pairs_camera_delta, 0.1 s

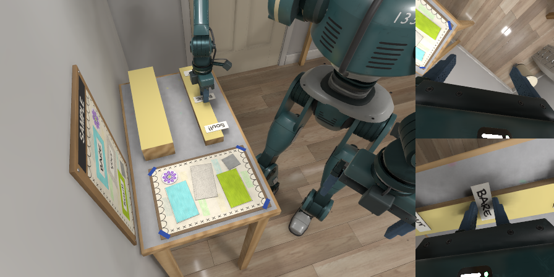R -13 -160 983, 3 61 79, 28 76 -59, 31. L 271 128 474, 2 60 80, 74 52 -42, 110. Base. Camera 728, -2 -60 -80

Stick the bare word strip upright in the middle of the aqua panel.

R: position x=+0 y=+1 z=+2 rotation rx=-0.2 ry=+0.2 rz=-0.1 grip=-9 | L: position x=+0 y=+0 z=+0 | base forward=+0 left=+0 turn_left=+0.0
